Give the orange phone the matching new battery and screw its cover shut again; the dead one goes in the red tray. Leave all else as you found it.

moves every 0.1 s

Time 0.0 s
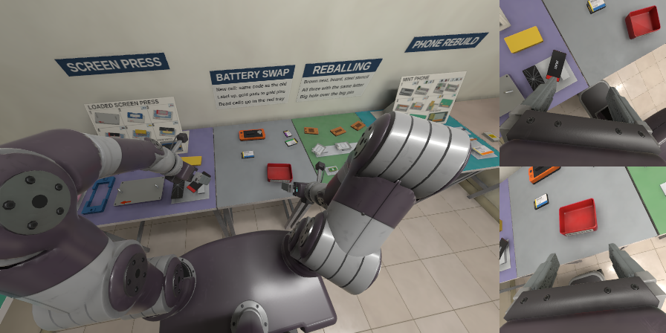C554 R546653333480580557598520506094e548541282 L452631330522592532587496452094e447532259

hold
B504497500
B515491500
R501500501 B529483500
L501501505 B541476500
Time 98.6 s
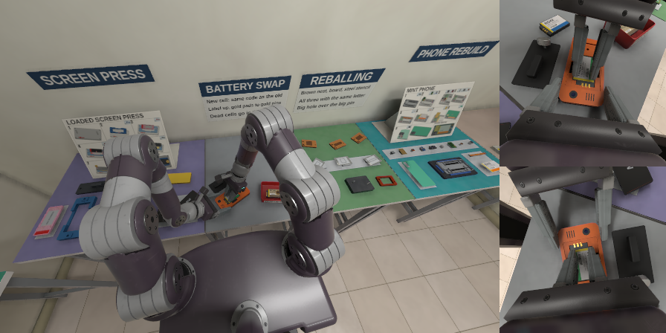C554 R476678330467590472436500576021e511564321 L471680326559564549565499424078e433575309

hold
hold
hold
R499505497
R499496497
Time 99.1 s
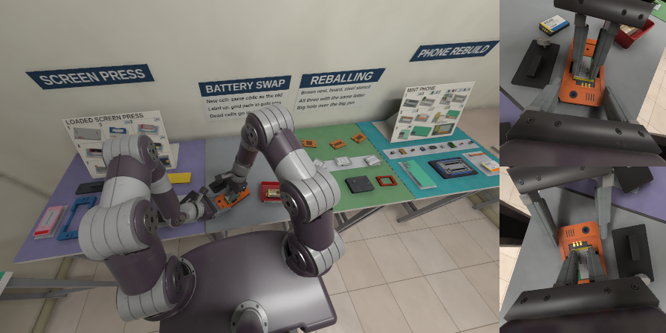C554 R476678330467590472435500576021e511563320 L471679325559564549565499424078e433574308

R499487497
R497480501500500501528
R489481514498500503500
R479487530496500505500
R474495539495500506500
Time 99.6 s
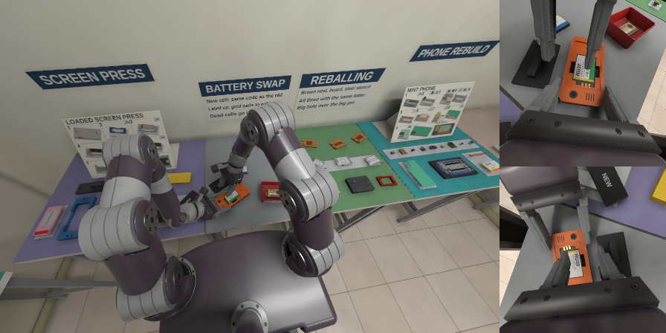C554 R471671335464588470435500576049e512562320 L471679325559564550565500424078e433574308

R474501540496500506500
R480504530497500505500
R487504518498500503500
R494503507
hold
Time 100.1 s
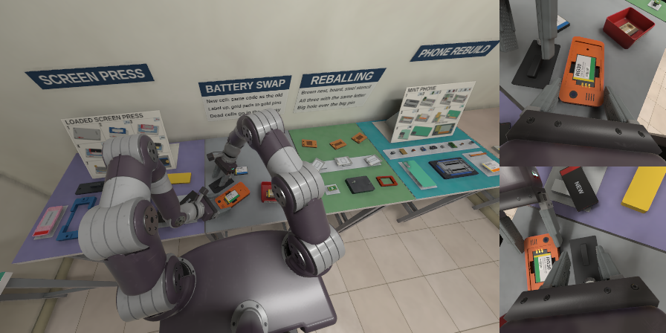C555 R462673348459584464435500576049e509572328 L471679325559564549565499424078e434574307

hold
R501499500
hold
hold
hold
R500505500500500501476
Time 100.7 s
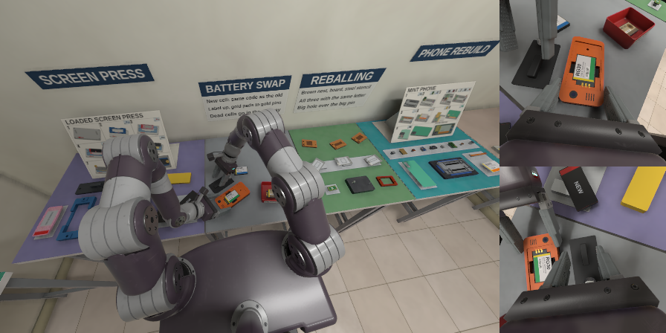C555 R462673348459584465435500576049e509572328 L471679325559564549565499424078e434574308

R500510501
R500512501
R500511500
R501510499
R501508499
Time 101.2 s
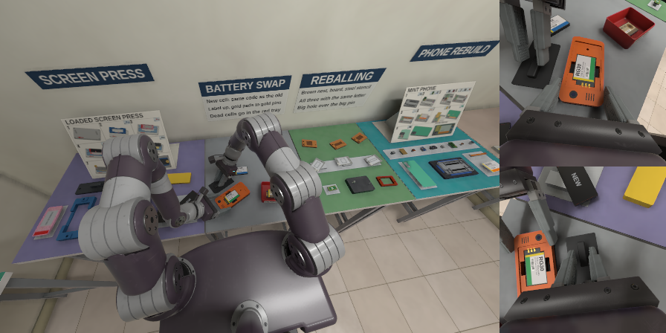C555 R462678349458584465435500576025e508577330 L471679325559564549565499424078e434574308

R501505500
hold
hold
R500499499500500500474
hold
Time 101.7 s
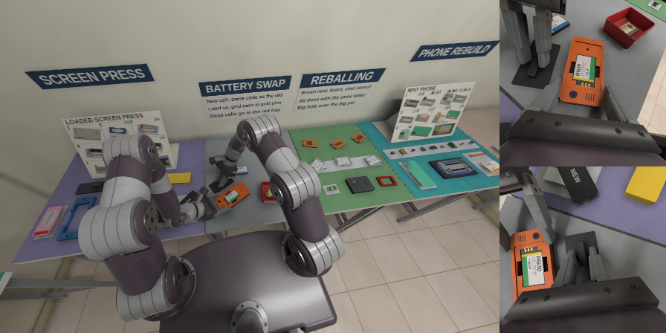C555 R462680349458584465435500576014e508578331 L471679325559564549565499424078e434574308

hold
hold
R501497499
R501491499
R501483499
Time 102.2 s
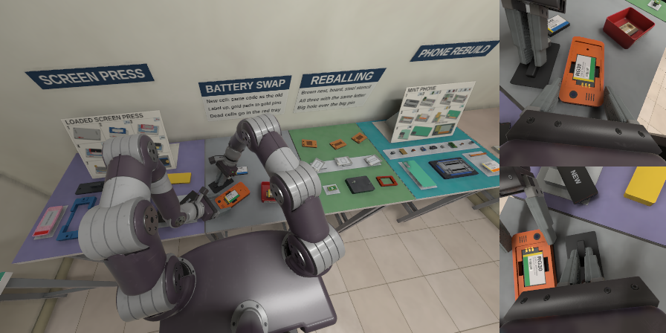C555 R462679349458584465435500576013e508577330 L471679325559564549565499424078e434574307

R503478496
R507476492501500499500
R517482482503500499500
R526488472504500498500
R532493466505500497500
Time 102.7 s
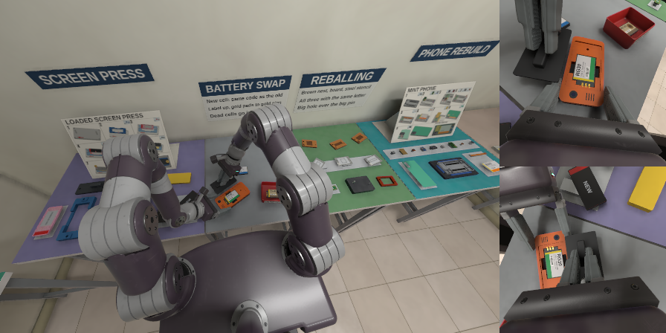C555 R467670344458585468436498577013e513565323 L471679325559564549565499424078e434574307

R531495466505500497500
R524500473503500497500
R515505483502499498500
R507505492
hold
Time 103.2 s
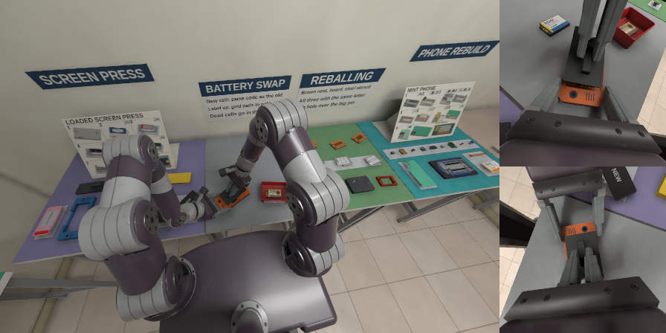C555 R479670332462588473435495576013e517558317 L471679325559564549565499424078e433574308

hold
hold
hold
R501502500
R501505500500501500500
R500506500
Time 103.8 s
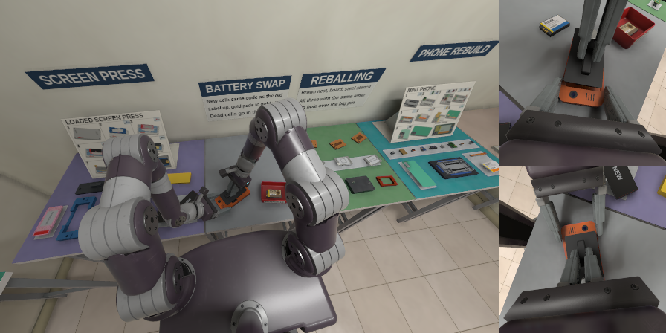C555 R479671332462588473436495576013e516559318 L471679325559564549565499424078e433574308

R500506499
R501505499500500499500
R501504499
R500503500
R500503499
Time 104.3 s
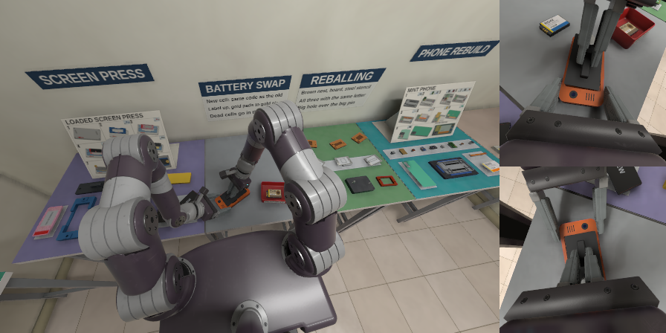C555 R479674332463589473436496577013e515561319 L471679325559564549565499424078e433574308

R500502498
R500500496
R500500495
R500500495
R500501497498500501500
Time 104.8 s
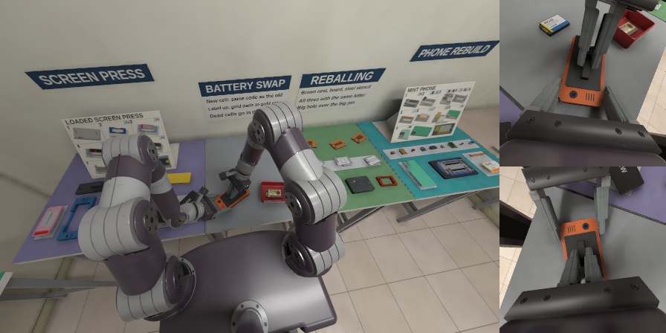C555 R479675331463589474436496576013e515561319 L471679324559564549564499424078e433574308

R500501499497500502500
R500502499496500503500
R500502500496501502500
R500502500496501502500
R500503500497500502500
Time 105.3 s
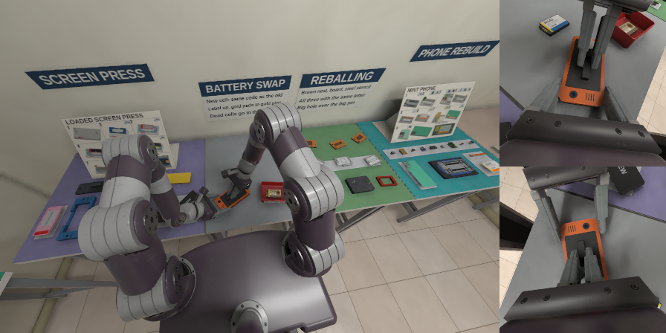C555 R479675331460586468436499577013e516564322 L471679325559564549564499423078e433574308

R500503500498500502500
R500502500499500501500
hold
R500500500500501499500
hold
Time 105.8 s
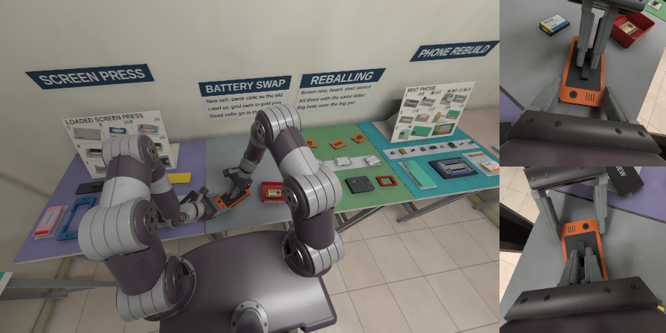C555 R479676331458583465435500576013e516565324 L471679325559564549564499424078e433574308

hold
R501500500501500500514
hold
hold
R500499499
